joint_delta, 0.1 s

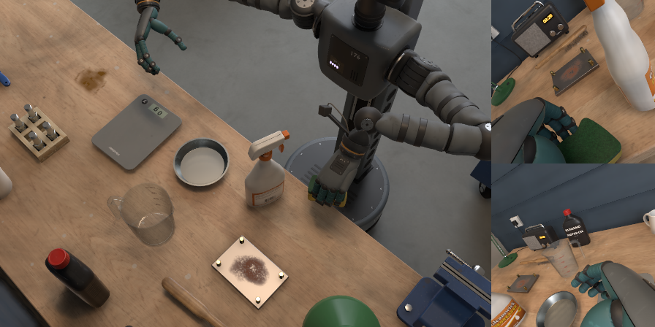R joints 72 75 -39 72 -52 80 -159, 458 -322 228, -4 86 -50, 100 3 -2, 80, tips 15 -1 124, 21 95 125, 4 94 125, -12 95 122, -28 96 107. L joints 127 62 -111 130 74 -76 73, 417 185 88, 1 1 -100, -100 -7 -1, 40, tips 14 -16 125, 21 -72 126, 4 -70 126, -13 -65 122, -28 -65 109. Torso joints 643. Camera 957 469 1232, -35 -37 -86, -69 72 -3

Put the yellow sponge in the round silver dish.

R499500500500500499499501t501499500i501500500m500500500r500500500l500499500 L559438531536578459571485t501490499i500505499m500502499r500502499l500499500
